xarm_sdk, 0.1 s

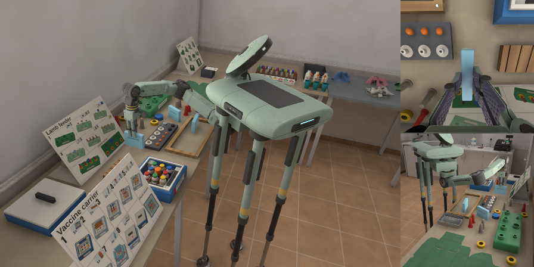R 457 455 125, 0 1 -100, -62 78 1, 23. Base. Camera -791 899 949, 69 -49 -53, -54 -84 7
arm.set_servo_cartesian([456.9, 454.8, 124.5, 179.6, 0.1, -141.5])
arm.set_gripper_position(161)
base.move(0.0, 0.0, 0.0)

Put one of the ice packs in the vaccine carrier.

arm.set_servo_cartesian([440.7, 451.3, 170.3, 179.7, 0.2, -141.4])
arm.set_gripper_position(92)
